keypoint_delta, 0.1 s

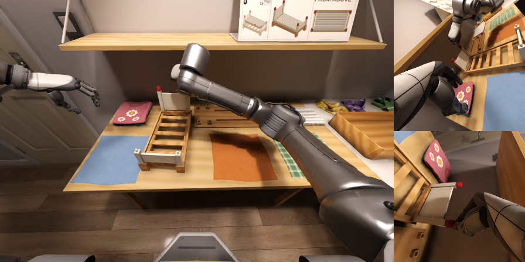R -48 288 597, 30 71 64, -90 -2 44, 0, tips 18 45 134, 18 55 136, 7 49 68, -11 47 60. L -413 284 410, 5 97 22, -78 18 -59, 49, tips 13 -18 134, 25 -84 135, 6 -83 135, -11 -84 131. Base. Head 0 45. Camera 1276, 0 71 71, 100 0 0

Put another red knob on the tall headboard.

R501508502504502496496502500t503527487i505471485m500500500r500500500 L500500501504500502496501497t500500500i500500500m500500500r500500500 B500500500
